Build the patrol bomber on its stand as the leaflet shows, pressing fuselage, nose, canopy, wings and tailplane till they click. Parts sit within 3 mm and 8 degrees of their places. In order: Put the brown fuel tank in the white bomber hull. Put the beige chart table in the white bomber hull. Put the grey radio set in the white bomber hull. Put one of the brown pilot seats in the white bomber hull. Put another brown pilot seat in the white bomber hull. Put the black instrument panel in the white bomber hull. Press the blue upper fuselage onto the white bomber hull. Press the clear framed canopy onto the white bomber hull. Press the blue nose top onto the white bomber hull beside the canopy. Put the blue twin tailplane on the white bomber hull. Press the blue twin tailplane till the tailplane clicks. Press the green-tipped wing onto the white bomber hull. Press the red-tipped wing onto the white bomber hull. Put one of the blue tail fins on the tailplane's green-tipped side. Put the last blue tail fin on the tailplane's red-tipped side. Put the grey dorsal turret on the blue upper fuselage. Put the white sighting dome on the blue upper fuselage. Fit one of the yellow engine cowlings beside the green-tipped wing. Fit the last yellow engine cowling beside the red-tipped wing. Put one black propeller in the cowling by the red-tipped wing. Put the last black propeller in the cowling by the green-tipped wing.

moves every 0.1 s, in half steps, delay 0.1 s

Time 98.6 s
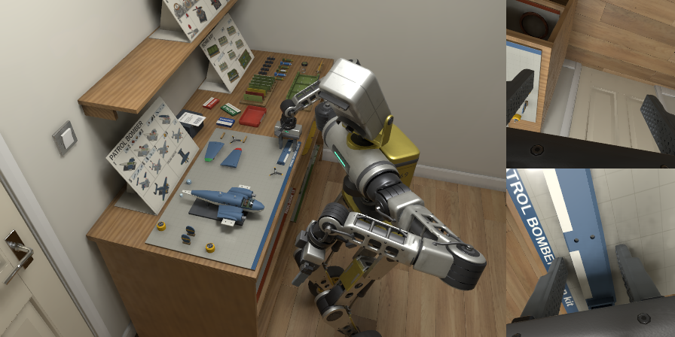C543 R530808614500600501406500534051e593720626 L524746416467594508478500403110e608703383

hold
R500500500498500501460
R500500500500500500460
R500500500500500500465
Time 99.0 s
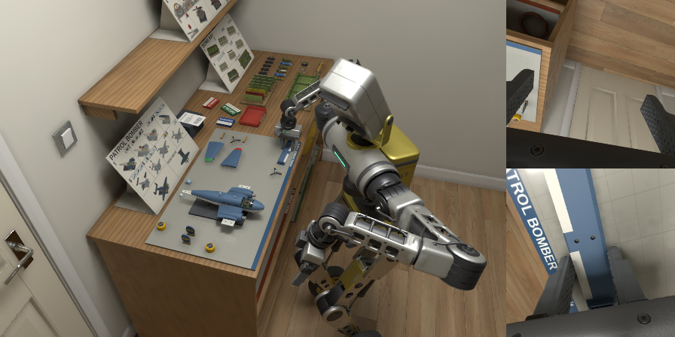C543 R530808614500600500406500534035e593720626 L524746416467594508478500403110e608702383

hold
R497490497500504500500
R491472493500508500500
R472464477500524500500
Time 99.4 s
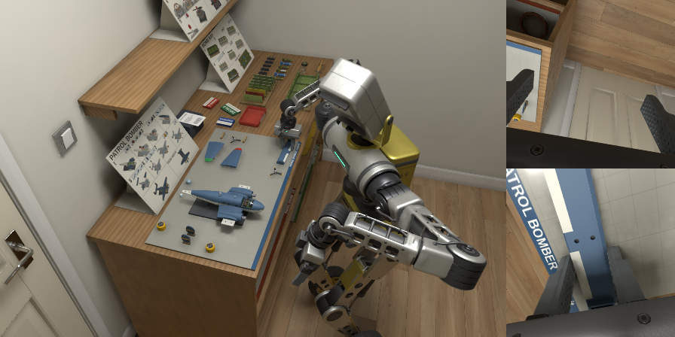C543 R530807613500600500407500536034e593719626 L524746416467594508478500403110e608702383

R443468453499548498500
R419474435499566498500e409532535
R408476428500576500500e388538532
R407474425501580502500e376530522
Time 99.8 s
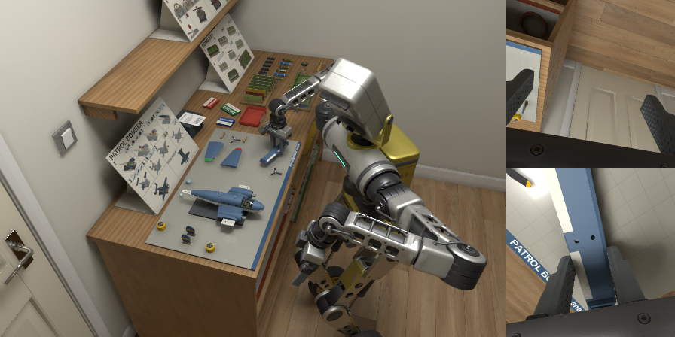C543 R516800602500600500427500568034e582723630 L524745416467594508478500403110e608702383

R407474425500582500500
R407476425500582500500
R407476425500582500500
R406476423501580502500
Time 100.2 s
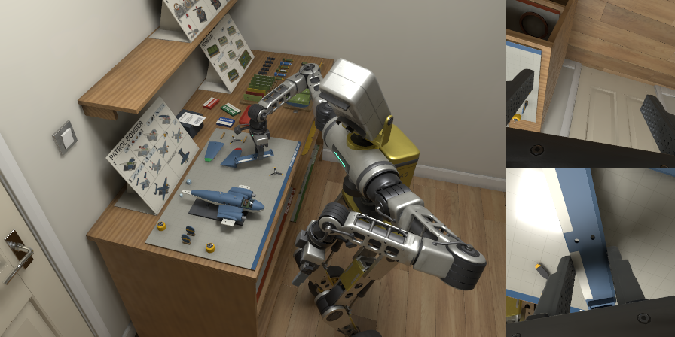C543 R496795586501600500479500598034e553727633 L524746416467594508478500403110e608703383

R406476423499580503500
R408476422499582503500
R407476425500582500500e393486440 Le500498500
R407476425500580500500e398482430
